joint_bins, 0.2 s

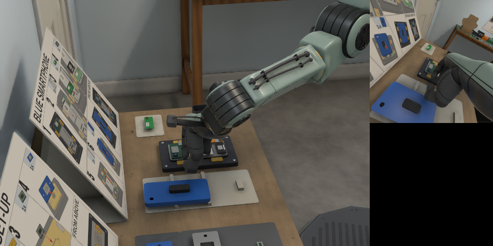R joints -53 31 57 -37 -101 126, 535 370 36, 20 7 -98, 30 -95 0, 7, tips 23 38 129, 24 75 131, 8 53 88, -14 48 79. Torso joints 713. Base. Camera 336 1304 756, 18 -82 -54, -98 -20 -2

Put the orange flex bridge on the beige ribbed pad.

141 115 153 131 114 99 15 128 128 128 128 128 128 128 128 128 128 128 128 128 128 128 128
